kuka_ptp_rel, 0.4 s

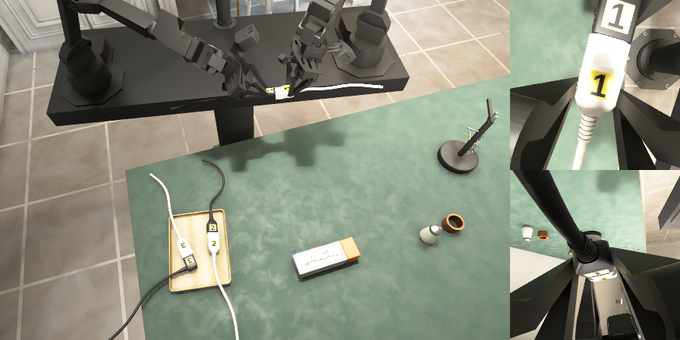R joints 53 25 74 38 38 -60, 374 71 1038, 12 79 -60, -99 4 -15, 25. L joints 44 9 84 6 71 130, 376 135 1038, 12 -27 -96, -99 3 -14, 27. Camera 967 -32 1644, -52 6 -85, 13 99 -1

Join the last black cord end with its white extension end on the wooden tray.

R: PTP_REL {A1 0.04, A2 -0.01, A3 0.03, A4 -0.25, A5 -0.10, A6 0.17}
R: GRIP(20.1)
L: GRIP(45.4)
